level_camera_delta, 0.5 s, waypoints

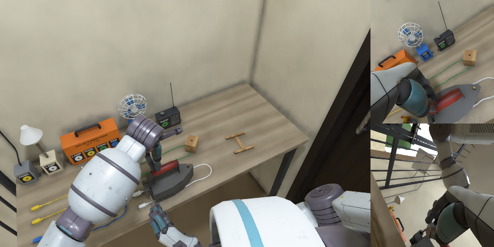R -150 857 385, -47 -1 88, -44 -87 -24, 3, tips 21 44 153, 34 67 154, 9 68 154. L -150 761 515, 12 97 -22, 46 -25 -85, 0, tips 21 -48 153, 30 -63 155, 6 -58 151. Camera 927, -4 73 68, 100 6 0

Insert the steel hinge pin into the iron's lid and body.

R495500509503501501497t501512496i498494498m499495498 L503519494499501499500t501493498i500507499m500497503
